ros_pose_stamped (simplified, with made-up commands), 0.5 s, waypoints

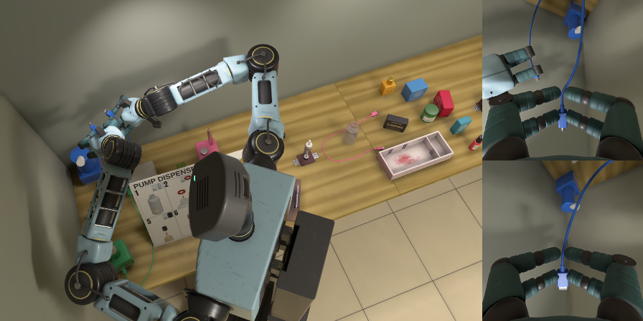R 560 -266 380, 79 14 -59, -17 99 0, 3, tips 19 -10 109, 19 10 109, -19 13 111, -19 -13 111. L 524 -158 475, 71 -38 -59, 47 88 0, 4, tips 19 10 109, 19 -10 109, -19 -11 109, -19 11 109. Base. Camera -75 272 1472, 18 -43 -89, -94 -33 -3
right_pose: {position: {x: 0.5596, y: -0.2657, z: 0.3795}, orientation: {x: -0.075, y: 0.889, z: 0.040, w: 0.449}}
right_gripper: {position: 0.0033}
right_thumb: {thumb_x: 0.0186, thumb_y: -0.0096, thumb_z: 0.1091}
right_index: {index_x: 0.0186, index_y: 0.0098, index_z: 0.1092}
right_middle: {middle_x: -0.0186, middle_y: 0.0128, middle_z: 0.1107}
right_ring: {ring_x: -0.0186, ring_y: -0.0128, ring_z: 0.1107}
left_pose: {position: {x: 0.5237, y: -0.1577, z: 0.4754}, orientation: {x: 0.214, y: 0.866, z: -0.108, w: 0.439}}
left_gripper: {position: 0.0037}
left_thumb: {thumb_x: 0.0186, thumb_y: 0.0100, thumb_z: 0.1093}
left_index: {index_x: 0.0186, index_y: -0.0099, index_z: 0.1094}
left_middle: {middle_x: -0.0186, middle_y: -0.0109, middle_z: 0.1094}
left_ring: {ring_x: -0.0186, ring_y: 0.0110, ring_z: 0.1094}
base: {forward: 0.0000, left: 0.0000, turn_left: 0.000}

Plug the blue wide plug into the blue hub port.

right_pose: {position: {x: 0.5615, y: -0.2558, z: 0.2712}, orientation: {x: 0.050, y: 0.966, z: 0.017, w: 0.254}}
right_index: {index_x: 0.0186, index_y: 0.0099, index_z: 0.1091}
right_middle: {middle_x: -0.0186, middle_y: -0.0111, middle_z: 0.0847}
right_ring: {ring_x: -0.0186, ring_y: 0.0111, ring_z: 0.0848}
left_pose: {position: {x: 0.5276, y: -0.0950, z: 0.3894}, orientation: {x: 0.126, y: 0.906, z: -0.059, w: 0.400}}
left_gripper: {position: 0.0034}
left_thumb: {thumb_x: 0.0186, thumb_y: 0.0094, thumb_z: 0.1093}
left_index: {index_x: 0.0186, index_y: -0.0100, index_z: 0.1094}
left_middle: {middle_x: -0.0186, middle_y: 0.0111, middle_z: 0.0845}
left_ring: {ring_x: -0.0186, ring_y: -0.0110, ring_z: 0.0845}
base: {forward: 0.0001, left: 0.0001, turn_left: 0.000}
